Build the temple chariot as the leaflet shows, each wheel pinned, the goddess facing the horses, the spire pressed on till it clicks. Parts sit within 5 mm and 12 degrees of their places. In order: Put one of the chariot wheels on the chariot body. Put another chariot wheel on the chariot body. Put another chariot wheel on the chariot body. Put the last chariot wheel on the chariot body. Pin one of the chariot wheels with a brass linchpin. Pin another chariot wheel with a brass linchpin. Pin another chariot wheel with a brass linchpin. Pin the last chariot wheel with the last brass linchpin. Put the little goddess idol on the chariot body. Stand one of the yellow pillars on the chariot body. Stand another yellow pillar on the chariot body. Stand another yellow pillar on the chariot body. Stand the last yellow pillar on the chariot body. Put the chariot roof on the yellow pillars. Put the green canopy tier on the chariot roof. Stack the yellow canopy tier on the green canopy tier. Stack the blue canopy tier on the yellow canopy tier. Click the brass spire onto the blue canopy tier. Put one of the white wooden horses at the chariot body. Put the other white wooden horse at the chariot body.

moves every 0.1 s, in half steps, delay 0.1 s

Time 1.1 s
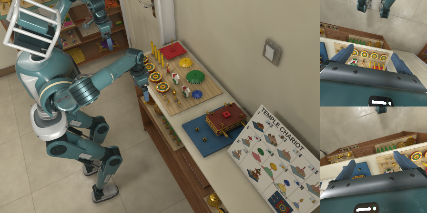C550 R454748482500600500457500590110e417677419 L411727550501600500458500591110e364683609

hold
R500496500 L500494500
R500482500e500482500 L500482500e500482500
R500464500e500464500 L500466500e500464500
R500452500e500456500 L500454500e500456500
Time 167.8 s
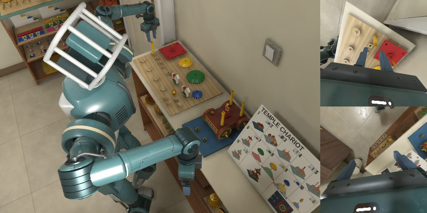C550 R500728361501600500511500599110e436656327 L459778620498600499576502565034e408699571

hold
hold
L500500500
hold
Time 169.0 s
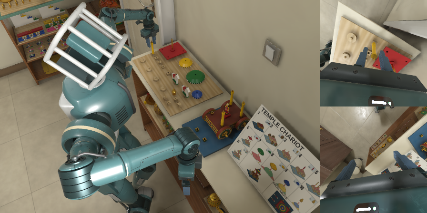C550 R500728361501600500511500599110e436656327 L457790622498600499576502565034e412703572

hold
hold
L498500501500500500473
hold
L500500500
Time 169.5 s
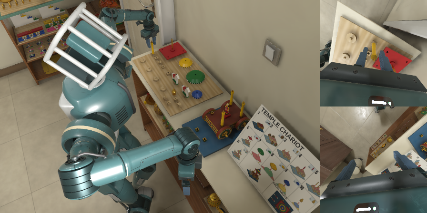C550 R500728361501600500511500599110e436656327 L457791622498600499576502565032e412703572

hold
hold
hold
hold
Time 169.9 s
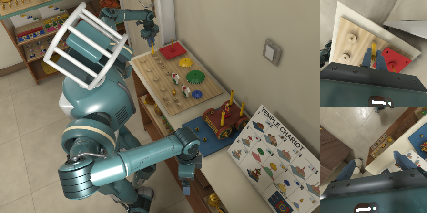C550 R500728361501600500511500599110e436656327 L457791622498600499576502565014e412703572

hold
L500482500
L500466500
L504468493
L516478483500502500500
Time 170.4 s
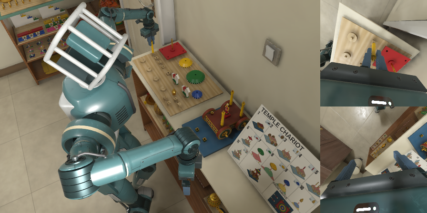C550 R500728361501600500511500599110e436656327 L457787622498600499576502565014e411702572

L536482465500508500500
L557482444500516500500
L571482428501528502500
L579482415498536501500
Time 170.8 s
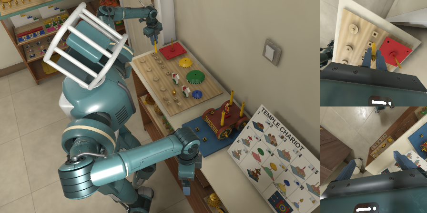C550 R500728361501600500511500599110e436656327 L465783614498600500580502560014e410700571

L585480407498542501500
L581480406500542500500
L579480400500544500500e533512507
L576480401500542500500e540518507
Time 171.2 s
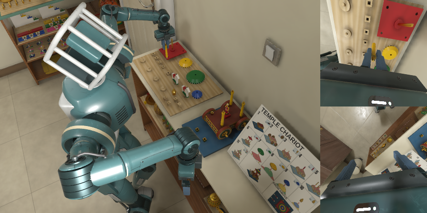C550 R500728361501600500511500599110e436656327 L483778595497600500594502534014e416699572

L574480397498544501500
L571484398498542501500
L568484395500542500500
L565482392500542500500
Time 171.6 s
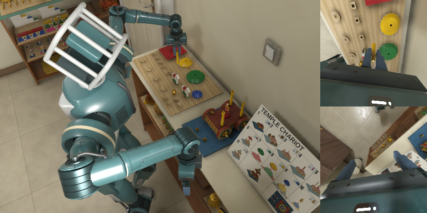C550 R500728361501600500511500599110e436656327 L499774573497600501600503502014e426703574

L560484391498542501500
L560484389498542499500
L557484386499544498500
L554484384500544500500
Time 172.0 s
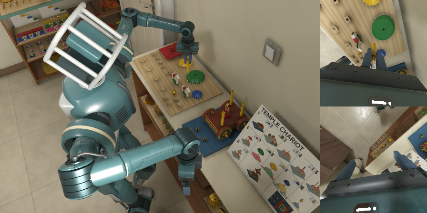C550 R500728361501600500511500599110e436656327 L513770550498600501596503471014e443707573

L548486386500542500500
L547486382498542501500e593512463
L543486381498542501500e593504454
L540486380499542498500e591504447
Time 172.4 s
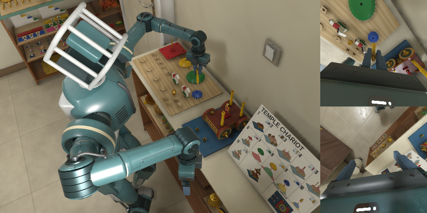C550 R500728361501600500511500599110e436656327 L524767525498600502581503441014e463711567

L535490382499542498500e585512440
L532492380500542500500e583510432
L527496384500538500500e575508428
L523496391498534501500e565502429
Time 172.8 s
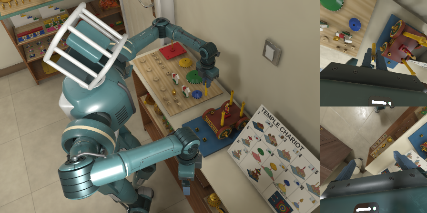C550 R500728361501600500511500599110e436656327 L532765498499600503558503418014e482713553

L515502415498522501500
L508506440
L504506463499502498500
L503504480
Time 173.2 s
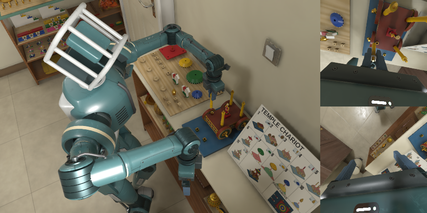C550 R500728361501600500511500599110e436656327 L536765479499600503543503410014e494713540

L502502491
hold
hold
hold
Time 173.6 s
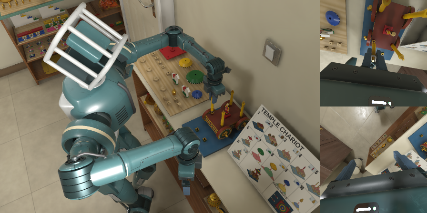C550 R500728361501600500511500599110e436656327 L536765476500600503543502410014e495714538

L501502502
L501504504501500502500
L503508503502500501500
L502510501
L502510501
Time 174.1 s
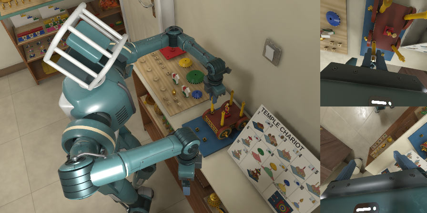C550 R500728361501600500511500599110e436656327 L537767477499600503543504410014e495714538

L501510502
L500510500
L500510500
L500510500
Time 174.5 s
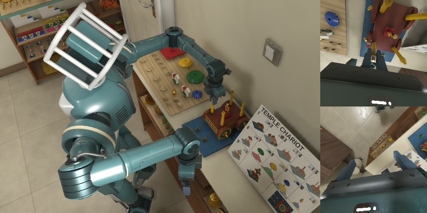C550 R500728361501600500511500599110e436656327 L537769477499600503543504410014e495715538

L500510500
L500508500
L500508500
L500506500
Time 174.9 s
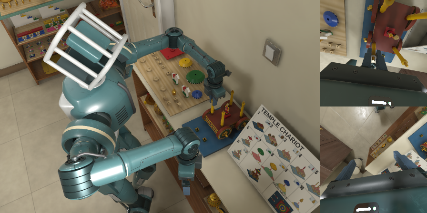C550 R500728361501600500511500599110e436656327 L537771477499600504543504410014e495716538

hold
hold
L500500500501500502515
hold
hold
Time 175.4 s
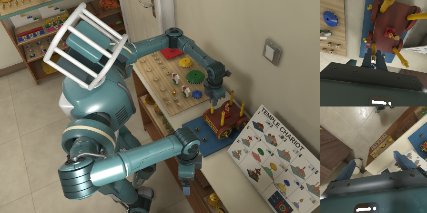C550 R500728361501600500511500599110e436656327 L537771477499600504543504410017e495716538

hold
L500496500
L500478500
L500456500499500498500
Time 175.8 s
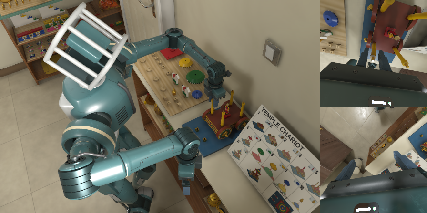C550 R500728361501600500511500599110e436656327 L537771477498600504542504410029e495716537

L500446500
L499446502
L495448518
L487452541
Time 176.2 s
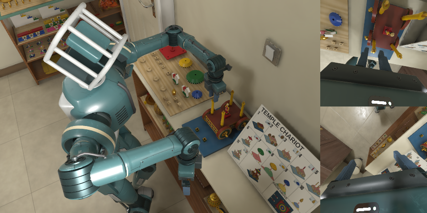C550 R500728361501600500511500599110e436656327 L537761477499600503543503410029e495712538

L477462571
L469476596e443484570
L466488612500500500500e425490580
L465500616e418494576
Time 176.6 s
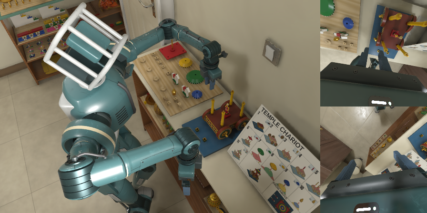C550 R500728361501600500511500599110e436656327 L532752492499600503543503410029e487709549

L462508621500498500500
L463510619502492499500
L463514617502478499500
L463516619500462500500
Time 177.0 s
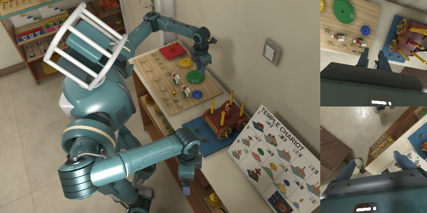C550 R500728361501600500511500599110e436656327 L524753517499600503545503411029e468708564

L463520619501452502500
L463522619501448502500
L463524617500446500500
L465524616502446499500
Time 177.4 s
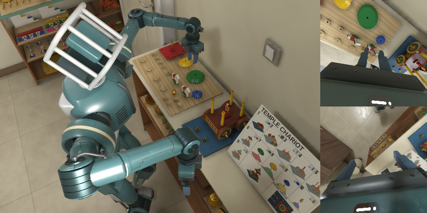C550 R500728361501600500511500599110e436656327 L516757543498600502571503430029e448707572

L465524616502448499500
L465526616500448500500
L464528614500448500500
L463530619500446500500e466500504
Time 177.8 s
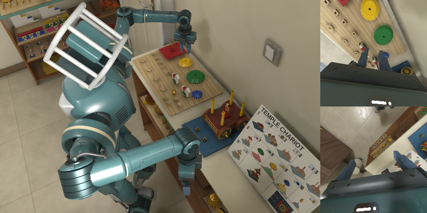C550 R500728361501600500511500599110e436656327 L508763568497600501593503464029e434705574

L464530614500446500500
L465530616502446499500
L464532614502448499500
L466534614500448500500
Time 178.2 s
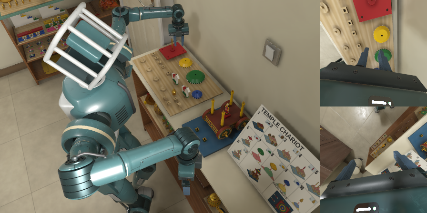C550 R500728361501600500511500599110e436656327 L499770593497600500600503504029e429704574

L468534607500452500500
L470532598502460499500
L477524578502476499500
L484516553502490499500
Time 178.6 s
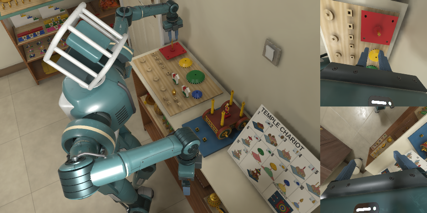C550 R500728361501600500511500599110e436656327 L492777617497600500592503539029e434705574

L490512532
L495508518
L498504509
L501500502500500500500
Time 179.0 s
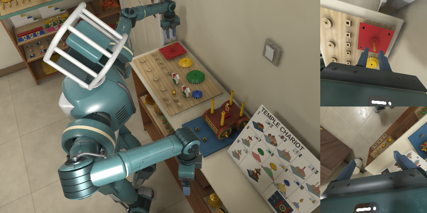C550 R500728361501600500511500599110e436656327 L489779625497600500590502543029e438707574

L502500499
hold
hold
L501518498
L503538497
